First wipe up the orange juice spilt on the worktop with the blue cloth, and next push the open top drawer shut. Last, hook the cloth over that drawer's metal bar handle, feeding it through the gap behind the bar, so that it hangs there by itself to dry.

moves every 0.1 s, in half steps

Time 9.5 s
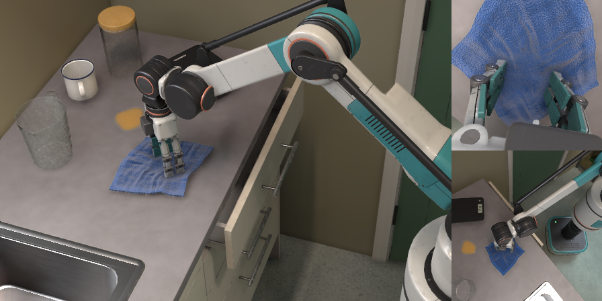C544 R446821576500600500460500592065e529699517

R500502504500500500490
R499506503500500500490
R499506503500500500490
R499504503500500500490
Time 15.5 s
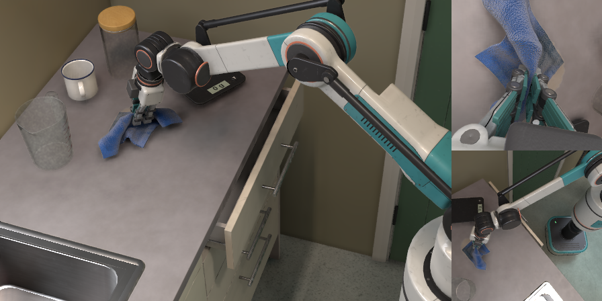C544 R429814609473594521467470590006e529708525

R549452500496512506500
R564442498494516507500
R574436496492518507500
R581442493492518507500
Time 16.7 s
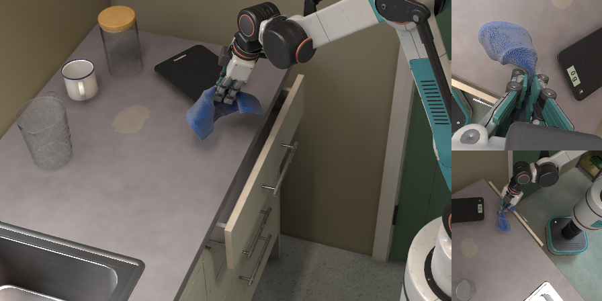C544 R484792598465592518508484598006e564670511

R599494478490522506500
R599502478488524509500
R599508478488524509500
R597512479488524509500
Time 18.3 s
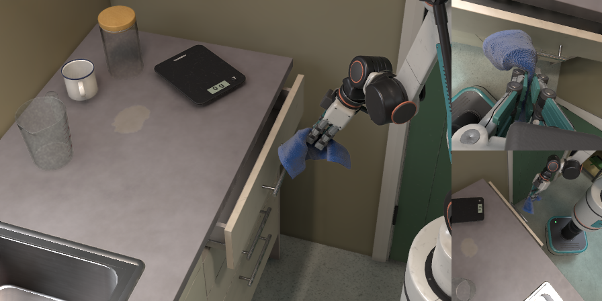C544 R537817583459590517538500593005e581669519

hold
hold
R499498498
hold
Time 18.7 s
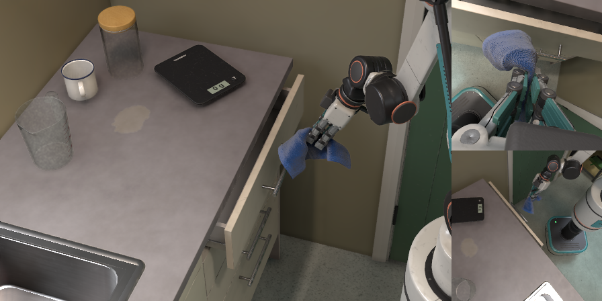C544 R537817583460590517538500592005e581669519

hold
hold
hold
hold
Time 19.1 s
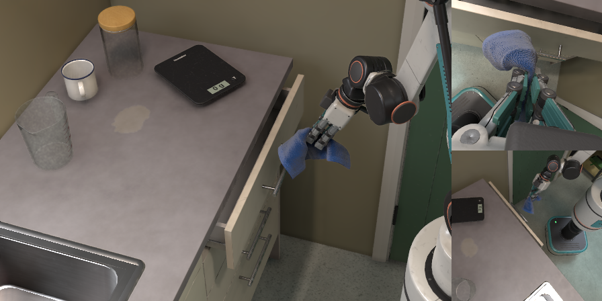C544 R536817583460590517538500592005e581669519

hold
hold
hold
hold
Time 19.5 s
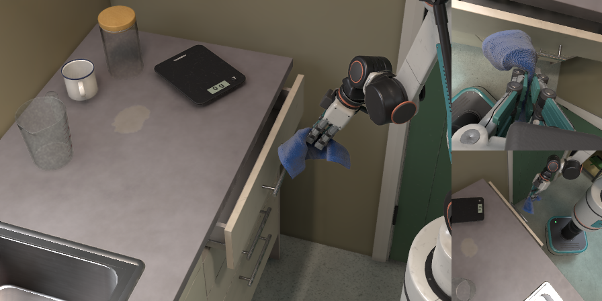C544 R536817583460590517538500592005e581669519

hold
hold
R501500497
R501508497e500512500
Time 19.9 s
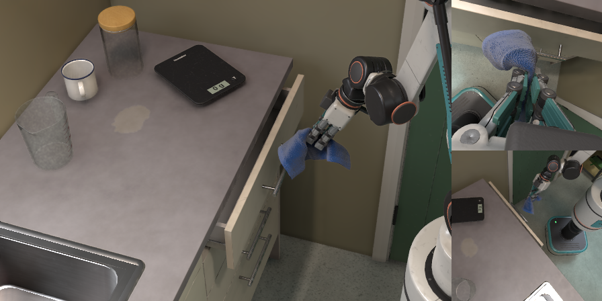C544 R537817583460590517538500592005e581669519

R502520499e500526500
R500532500e500536500
R499542498e497542508
R501548497e495546515
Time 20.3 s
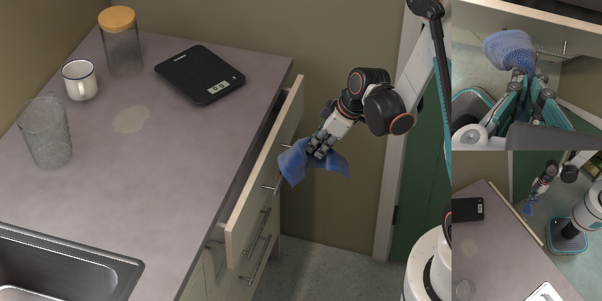C544 R536826583459590517538500592005e581677520

R502542499e499544507
R502536499e502540499
R501536497e500540500
R499538498e500540500
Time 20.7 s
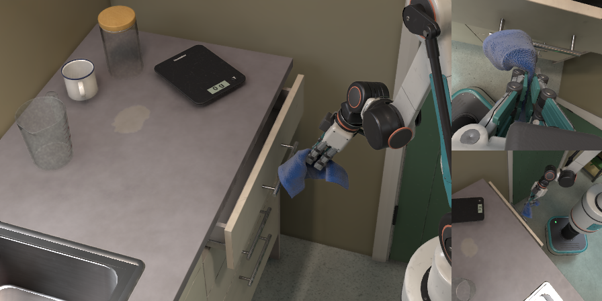C544 R537835583459590517538500592005e581686520

R500534500e499538503
R502534499e502538499
R501536497e500540500
R501536497e500540500
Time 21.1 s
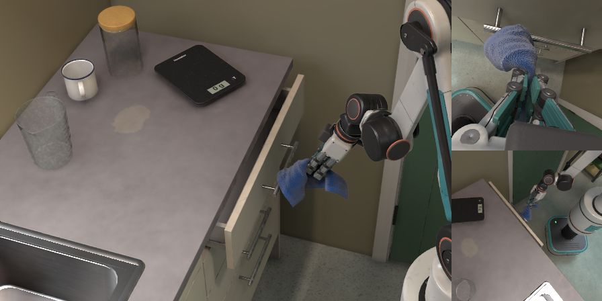C544 R536844583459590517538500592005e581695521

R501538497e500540500
R502534499e500538500
R500534500e501538497
R499536498e500540500
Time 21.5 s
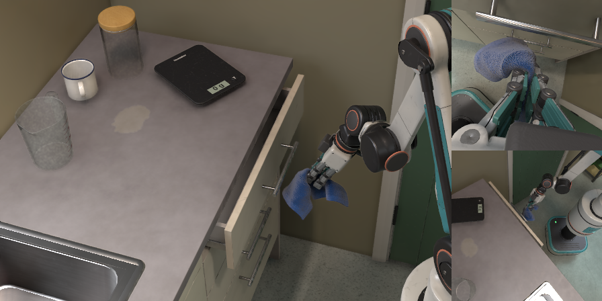C544 R536853583459590517538500592005e581703520

R499532498e502538495
R502522499e506532487
R502510499
R501502497
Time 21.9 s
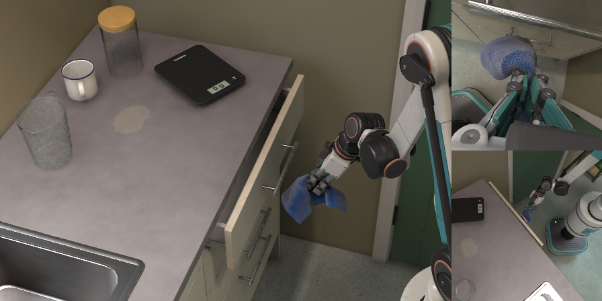C544 R537857583459590517538500592005e581710518

hold
hold
hold
hold
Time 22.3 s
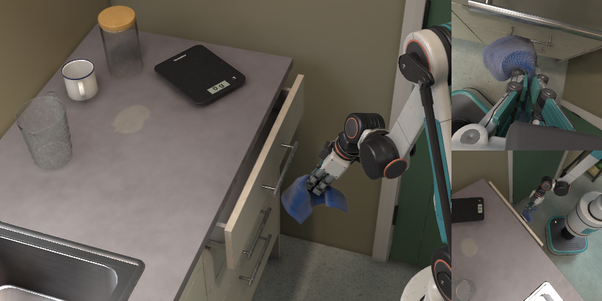C544 R536857583460590517538500592005e581710519

hold
hold
R493498503
R483498511
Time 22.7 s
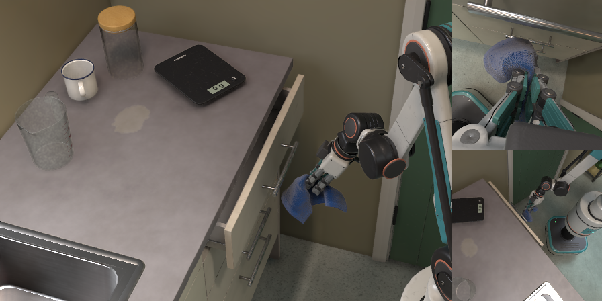C544 R535857584460590517538500592005e581710519

R471500518500498500500
R460500523
R454498525
R453498523
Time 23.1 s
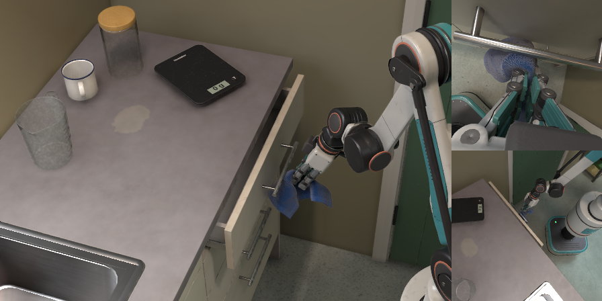C544 R526858590460590516537500593005e577712521

R452498519
R455496516
R453496517499500503500
R457496515
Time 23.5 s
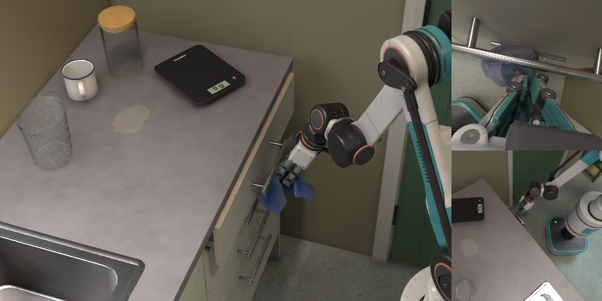C544 R516858594460590516537500593005e573714522

R464496512
R470496510
R479496506
R486496503
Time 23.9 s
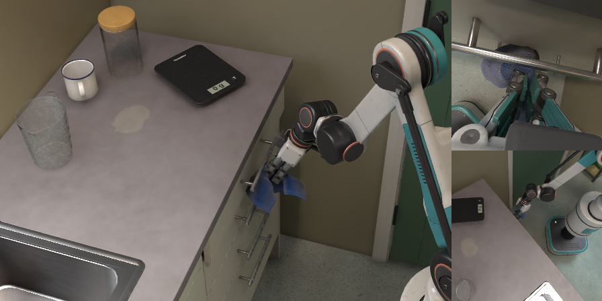C544 R510858596459590516537500593005e570716523

hold
R500496500
hold
hold
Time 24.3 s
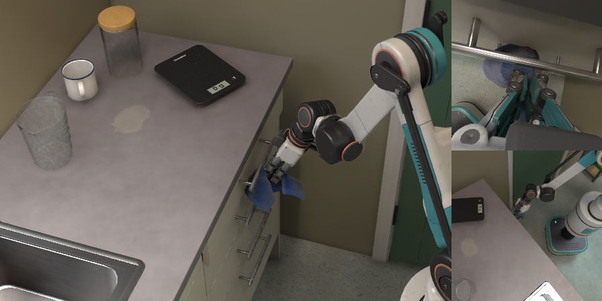C544 R510858596459590516537500593005e569716523

hold
hold
hold
hold
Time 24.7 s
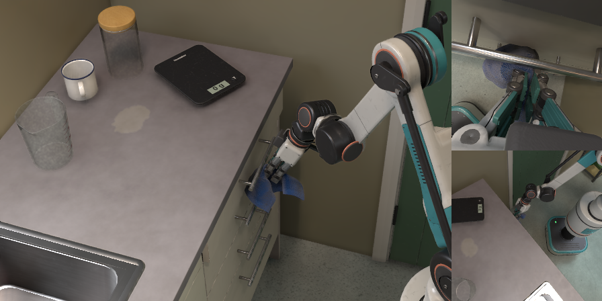C544 R510858596459590516537500593005e569716523

R498496501
R494496502
R492496501
R490496502
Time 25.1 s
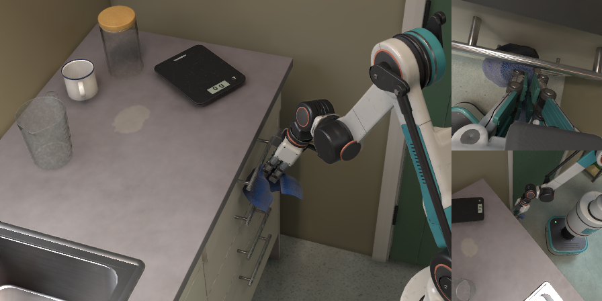C544 R508858597459590516537500593005e569716523

R491498504
R493498503
R493496503
R492496501
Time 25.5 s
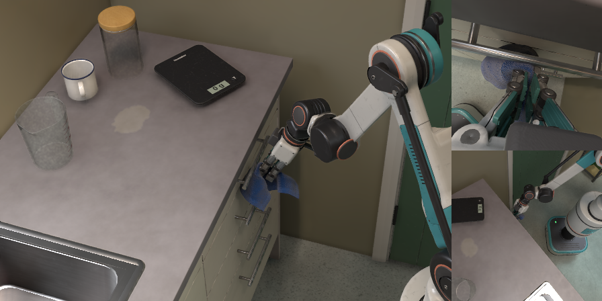C544 R506858598459590516537500593005e568717524

R490498502
R491498504
R491496504
R488496503
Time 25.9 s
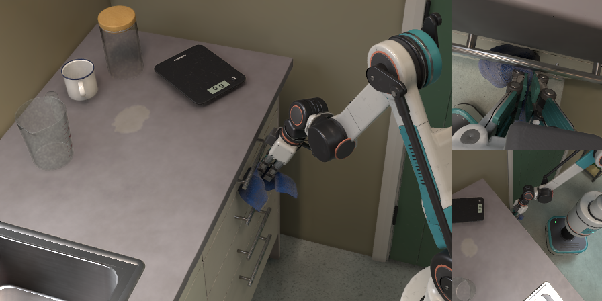C544 R505858598459590516536500593005e567718524

R484496504
R481496506
R499498498
R501494497
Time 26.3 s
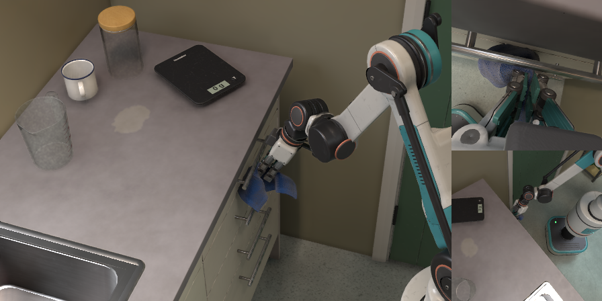C544 R505858598459590516537500593005e567718524

hold
hold
R497494499
hold
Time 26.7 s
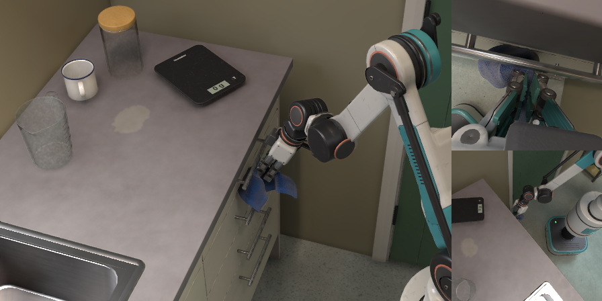C544 R505858598459590516537500593005e567718524

R499492498
R505490496501500502500
R515484494502500506500
R532476489504502509500
